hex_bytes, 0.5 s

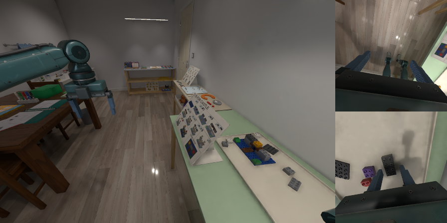R 663 518 -24, 1 100 0, 97 -1 25, 46. L -274 224 371, 0 100 0, 98 0 19, 110. Base. Camera 569, 0 51 86, 100 0 0

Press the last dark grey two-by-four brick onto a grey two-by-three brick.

80880580580080080093D800800800800800800000800800800
